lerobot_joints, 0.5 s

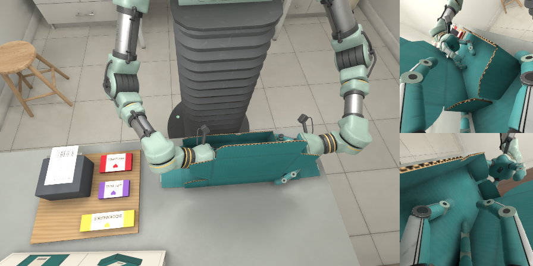R joints 29 22 -36 82 114 -80 11, 478 -5 33, -2 88 -47, 86 26 44, 50, tips 0 -35 148, 26 15 147, -31 15 147. L joints 28 36 -40 76 145 -79 -10, 473 113 57, 2 -97 -26, -88 11 -47, 142, tips 0 96 137, 59 -34 149, -75 -48 141. Torso joints 433. Base. Camera 708 -138 697, -46 5 -89, 10 100 1
{"right_j1.pos": 29.0, "right_j2.pos": 22.0, "right_j3.pos": -36.3, "right_j4.pos": 82.0, "right_j5.pos": 113.6, "right_j6.pos": -80.2, "right_j7.pos": 11.0, "right_grip.pos": 35, "right_thumb_x.pos": 0.0, "right_thumb_y.pos": -34.8, "right_thumb_z.pos": 148.0, "right_index_x.pos": 25.6, "right_index_y.pos": 15.0, "right_index_z.pos": 146.7, "right_middle_x.pos": -31.0, "right_middle_y.pos": 14.8, "right_middle_z.pos": 147.4, "left_j1.pos": 28.3, "left_j2.pos": 36.4, "left_j3.pos": -39.7, "left_j4.pos": 76.0, "left_j5.pos": 145.1, "left_j6.pos": -78.8, "left_j7.pos": -9.7, "left_grip.pos": 100, "left_thumb_x.pos": 0.0, "left_thumb_y.pos": 96.0, "left_thumb_z.pos": 137.5, "left_index_x.pos": 58.6, "left_index_y.pos": -33.8, "left_index_z.pos": 148.7, "left_middle_x.pos": -75.3, "left_middle_y.pos": -48.2, "left_middle_z.pos": 141.1, "t1.pos": 433.3, "forward.pos": 0.0, "left.pos": 0.0, "turn_left.pos": 0.0}

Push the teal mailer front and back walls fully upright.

{"right_j1.pos": 30.6, "right_j2.pos": 28.1, "right_j3.pos": -33.1, "right_j4.pos": 79.9, "right_j5.pos": 122.8, "right_j6.pos": -87.1, "right_j7.pos": 9.3, "right_grip.pos": 44, "right_thumb_x.pos": 0.0, "right_thumb_y.pos": -39.6, "right_thumb_z.pos": 146.6, "right_index_x.pos": 33.6, "right_index_y.pos": 19.8, "right_index_z.pos": 146.8, "right_middle_x.pos": -33.4, "right_middle_y.pos": 18.4, "right_middle_z.pos": 147.1, "left_j1.pos": 31.3, "left_j2.pos": 34.2, "left_j3.pos": -39.8, "left_j4.pos": 69.1, "left_j5.pos": 146.8, "left_j6.pos": -82.7, "left_j7.pos": -11.1, "left_grip.pos": 97, "left_thumb_x.pos": 1.0, "left_thumb_y.pos": 82.8, "left_thumb_z.pos": 143.6, "left_index_x.pos": 58.1, "left_index_y.pos": -33.7, "left_index_z.pos": 148.9, "left_middle_x.pos": -64.4, "left_middle_y.pos": -30.1, "left_middle_z.pos": 148.0, "t1.pos": 433.3, "forward.pos": 0.2, "left.pos": 0.2, "turn_left.pos": 0.0}
